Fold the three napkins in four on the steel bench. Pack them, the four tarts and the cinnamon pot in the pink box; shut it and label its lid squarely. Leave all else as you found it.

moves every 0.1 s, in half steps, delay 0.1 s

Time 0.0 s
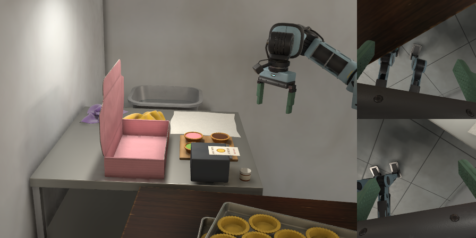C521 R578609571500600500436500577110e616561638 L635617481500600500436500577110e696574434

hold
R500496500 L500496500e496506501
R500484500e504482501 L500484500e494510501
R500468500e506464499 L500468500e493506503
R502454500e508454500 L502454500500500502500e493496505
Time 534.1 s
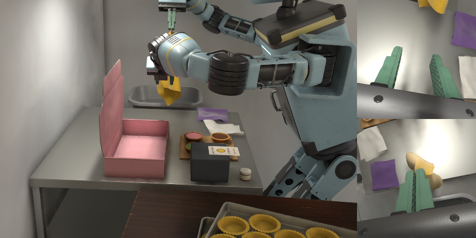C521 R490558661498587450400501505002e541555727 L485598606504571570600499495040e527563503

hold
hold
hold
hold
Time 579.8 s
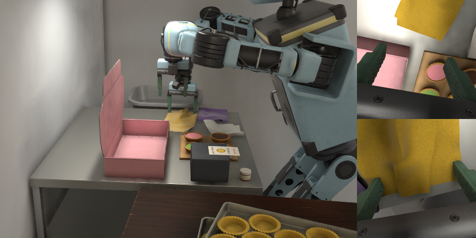C521 R505645658501600500401501515097e535554719 L493610606500600500600500495080e518552532

hold
R505504503
R505494503
R502482502
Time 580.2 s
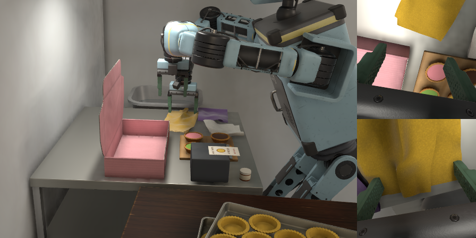C521 R506645658502600500401502515099e535553719 L493610606500600500600500495080e518553532

R500474500
R500476498
R500480498500500500485
R502488500
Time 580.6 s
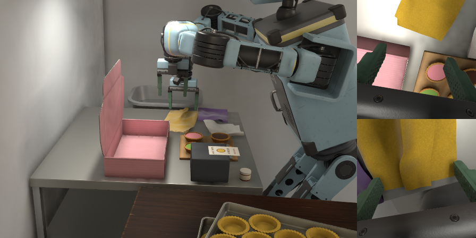C521 R506640658502600500401502515099e536552720 L493610606500600500600500495080e518552532

R506496501500502500475
R512498501
R515498499500504502485
R517500498e502488498
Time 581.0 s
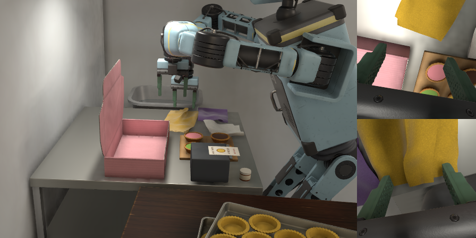C521 R508639658501600500401501517056e537550721 L493610606500600500600500495080e518552532

R515500499500502500485e502492500
R511498498500502500500
R510502500
R504502499
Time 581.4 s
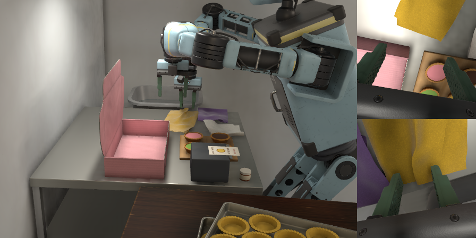C521 R510639658501600500402501518041e538549721 L493610606500600500600500495080e517553532

R502512500
R500518500
R500522500
R500522500
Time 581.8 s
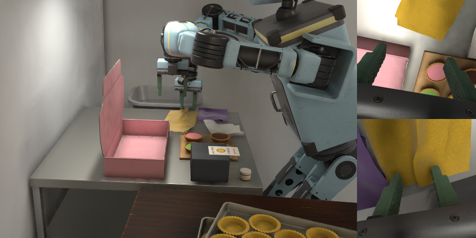C521 R511641658501600500402501518041e537550721 L493610606500600500600500495080e518553532

R500520500
R500516500
R500512500
R500510500
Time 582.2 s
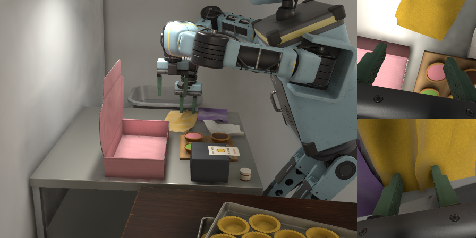C521 R511645658501600500402501518041e536553720 L493610606500600500600500495080e518553532

R500510500
hold
R500510500500500500503
R498510500
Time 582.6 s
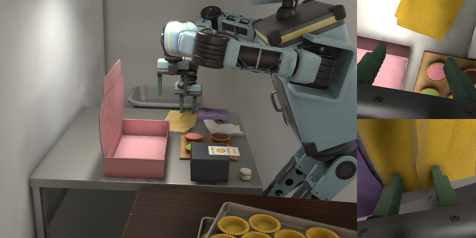C521 R511645658501600500402501518041e536553720 L493610606500600500600500495080e518553532

R496510501500500500506
R496510501
R498510502500502500504
R496510501
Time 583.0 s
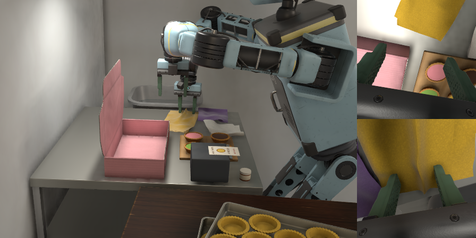C521 R510645658500600500402500518051e536553720 L493610606500600500600500495080e518553532

R496510501500500500504
R495510503
R495510503500500500504
R495510503
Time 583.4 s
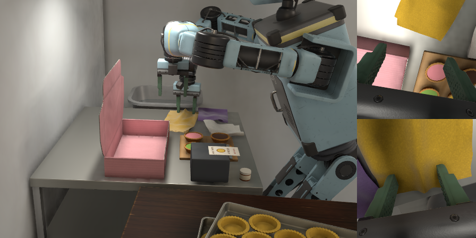C521 R509645658501600500402501519059e536553720 L493610606500600500600500495080e518553532

R495510503500500500504
hold
R496510501500500500504
R495510503
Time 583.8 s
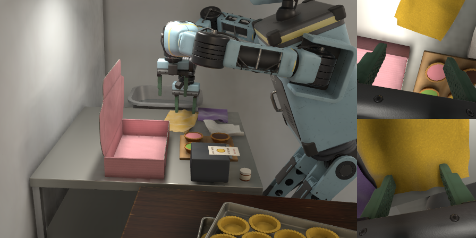C521 R508645658501600500402501519066e536554720 L493610606500600500600500495080e518553532

R495510503500500500505
hold
R498510502500500500504
R495510503
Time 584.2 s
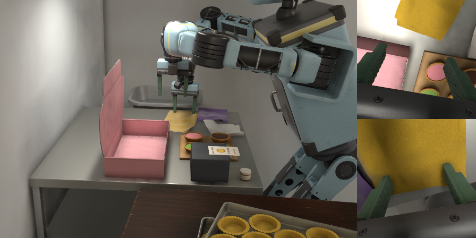C521 R507645658501600500402501519074e536554720 L493610606500600500600500495080e518553532

R495510503500500500504
hold
R497510503
hold
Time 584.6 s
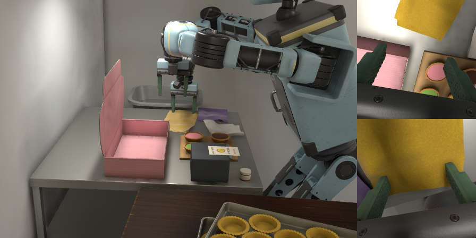C521 R506645658501600500402501519077e536554720 L493610606500600500600500495080e518553532

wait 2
R498508502
hold
R493508503500498500500
R491508502e497500495
